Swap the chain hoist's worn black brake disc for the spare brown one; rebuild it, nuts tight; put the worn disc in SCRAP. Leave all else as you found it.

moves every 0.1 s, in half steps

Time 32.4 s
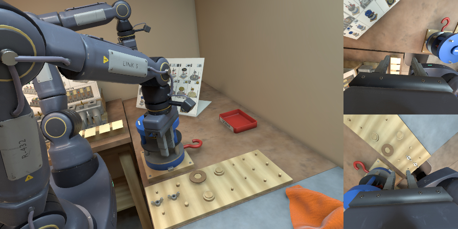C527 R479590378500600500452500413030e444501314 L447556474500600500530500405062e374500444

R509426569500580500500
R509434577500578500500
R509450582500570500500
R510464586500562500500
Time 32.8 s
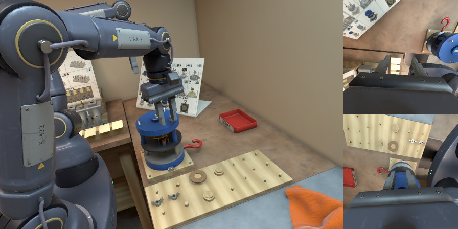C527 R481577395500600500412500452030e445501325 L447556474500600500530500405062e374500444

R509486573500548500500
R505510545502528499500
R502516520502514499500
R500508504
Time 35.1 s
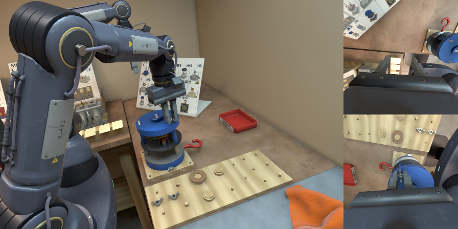C527 R482584405500600500419500441015e451505336 L447556474500600500530500405062e374500444

R499498498500398500500
R499498498500400500500
R499498498500414500531
R498498497500448500500
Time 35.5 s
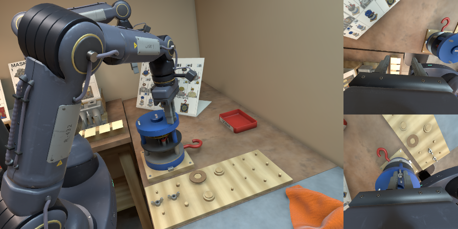C527 R482584405500600500474500403016e454507334 L447556474500600500530500405062e374500444

R498498497500482500500
hold
hold
hold
R495500498
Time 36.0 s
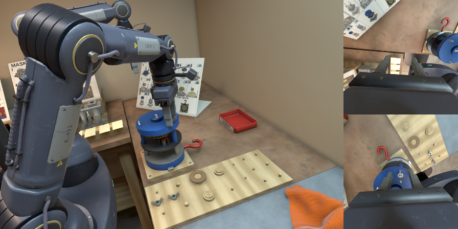C527 R482584405500600500477500403046e455507334 L447556474500600500530500405062e374500444

R475500489
R458498478
R461496463
R480498452
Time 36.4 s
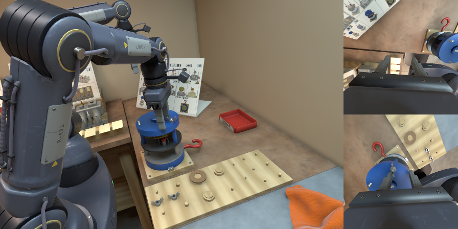C527 R476584401500600500477500403046e451504329 L447556474500600500530500405062e374500444

R514500451
R545500461
R556498489
R553498516
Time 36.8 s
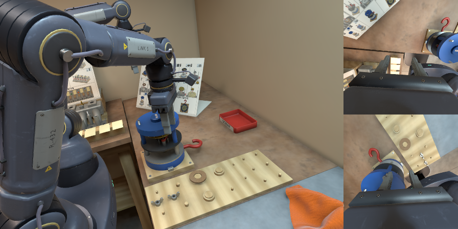C527 R483584394500600500477500403046e452504325 L447556474500600500530500405062e374500444

R520500539e526518534
R484498548
R452498534
R436498509
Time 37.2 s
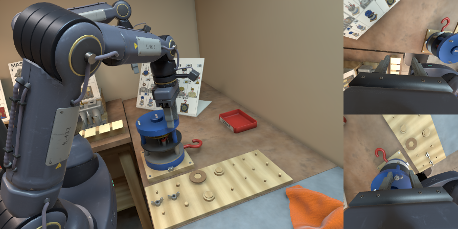C527 R482584402500600500477500403046e454506331 L447556474500600500530500405062e374500444

R450498476
R478498453
R515498450
R546498460
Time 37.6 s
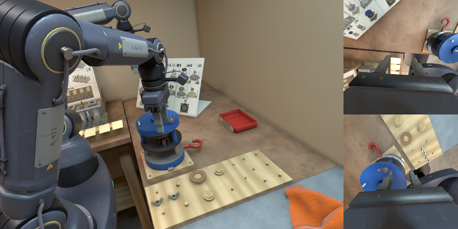C527 R477584396500600500477500403046e450504325 L447556474500600500530500405062e374500444

R558500493
R551500522
R516498541
R480498546
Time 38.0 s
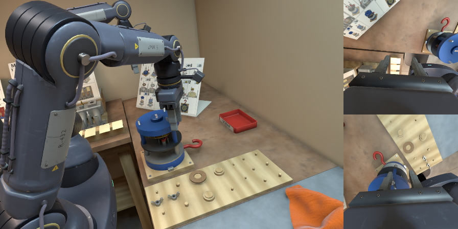C527 R486584398499600500477500403045e455506329 L447556474500600500530500405062e374500444

R448498529
R436498504
R449498474
R482498453
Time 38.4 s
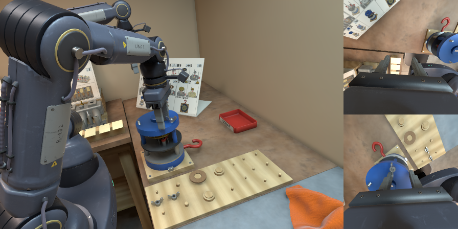C527 R476584400500600500477500403046e451504329 L447556474500600500530500405062e374500444

R521498452
R550498463
R557498495
R546500525
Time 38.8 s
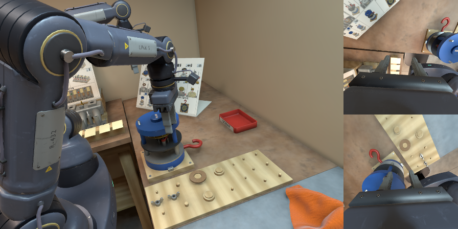C527 R484584394500600500477500403045e452505325 L447556474500600500530500405062e374500444

R510500542
R474498544
R447498525e493496508
R436498501
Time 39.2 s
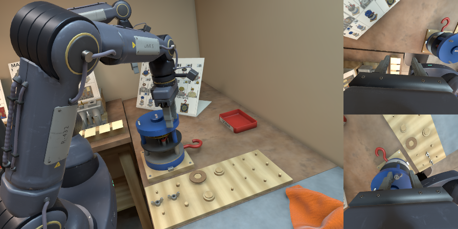C527 R481584402500600500477500403046e454506331 L447556474500600500530500405062e374500444

R456498470
R486498451
R524498452
R552498466
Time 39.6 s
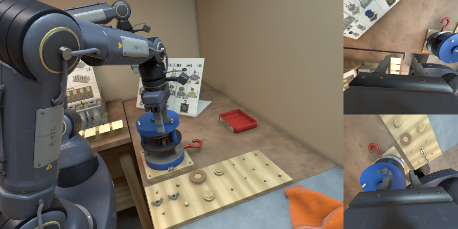C527 R477584395500600500477500403046e450503324 L447556474500600500530500405062e374500444

R556498498
R545500527
R506498543
R473498545
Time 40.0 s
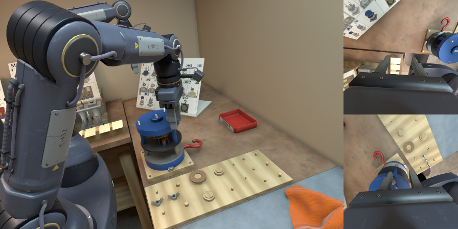C527 R486584399499600500477500403045e455506329 L447556474500600500530500405062e374500444

R452498529
R446498510
R457498492
R477498488
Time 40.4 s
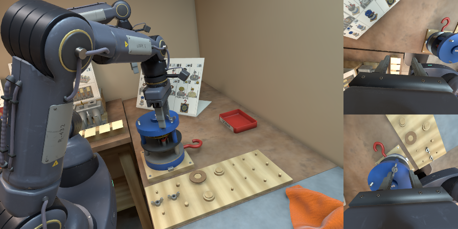C527 R476583402500600500477500403046e452505330 L447556474500600500530500405062e374500444

R501498502
R519498517
R515500514
hold
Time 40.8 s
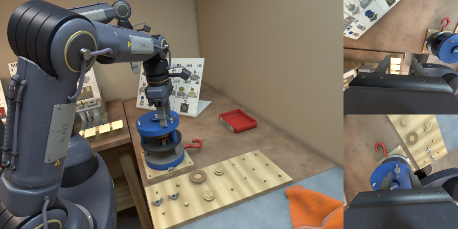C527 R478583404500600500477500403046e453506332 L447556474500600500530500405062e374500444

R499498498
hold
R502498499
R514500501
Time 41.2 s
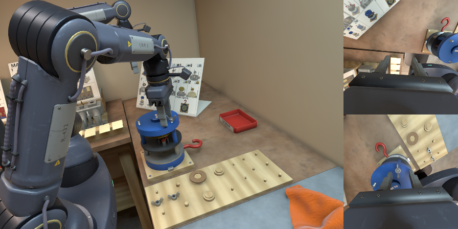C527 R478583404500600500477500403046e453506333 L447556474500600500530500405062e374500444

R526500501500500500460
R518498499500500500460
R506498499502500499460
hold
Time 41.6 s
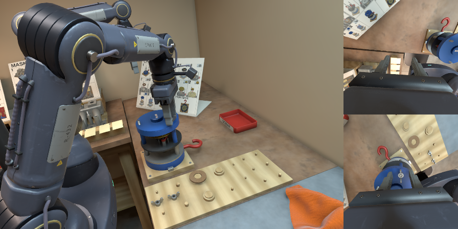C527 R482583405500600500477500403040e454507334 L447556474500600500530500405062e374500444

R498498497500500500460
hold
hold
hold
R499498498500496500500 L500496496
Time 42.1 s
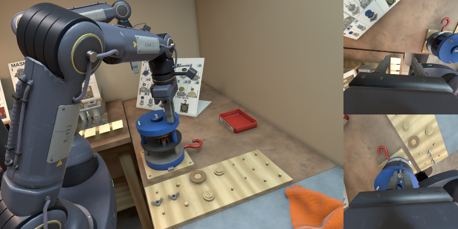C527 R482583405500600500477500403015e454507333 L447556474500600500530500405062e374500444

R499496498500482500500 L502490487
R499492498500464500500 L506484474
R498478497500440500500 L514492448
R500466488500428500500 L524506424
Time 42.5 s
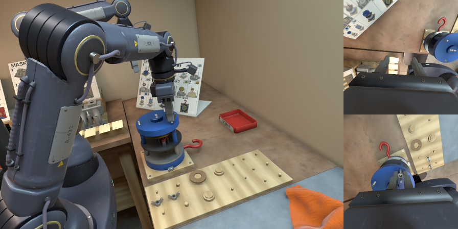C527 R482581405500600500505500400015e456507333 L449554468500600500530500405062e374500444

R506476458500452500500 L528520411
R512500427500482500500e493492439 L529528408
R512534415500496500500 L528530411
R514562419500498500500 L528532411
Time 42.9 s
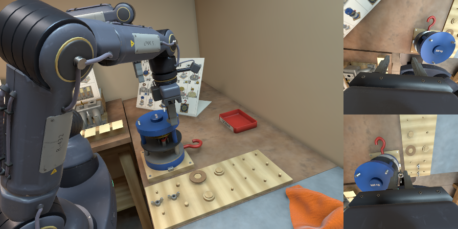C527 R485582392500600500527500404015e454506322 L456560449500600501530501405062e378500445

R512576427500498500500 L527536414
R510584432500498500500 L529538413
R509586442 L528536415
R508594445500498500500 L527540414
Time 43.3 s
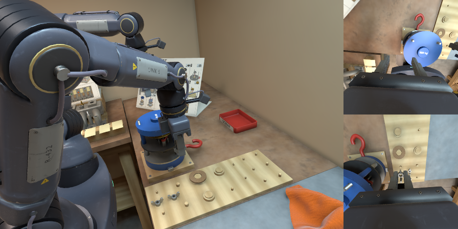C527 R488600378500600500528500404015e455506315 L463568431500600501530501405062e386499444

R506598453500496500500 L526540416
R504598463 L523536423
R502586478 L516526443
R500570491 L510518465
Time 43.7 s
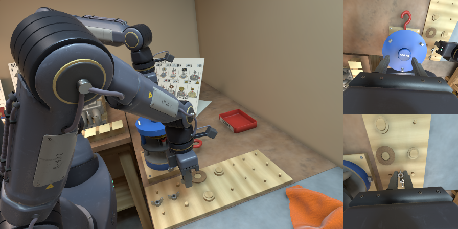C527 R489621370499600500530500405015e462511317 L468576415500600501530501405062e397499441

R498548497 L504508482
R499526498
R497510499
R497502499
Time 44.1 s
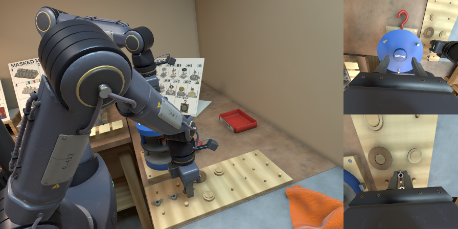C527 R489628369500600500530500405015e466513319 L469578412500600500530500405062e398500440

hold
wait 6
R499500503 L498500501
hold
hold
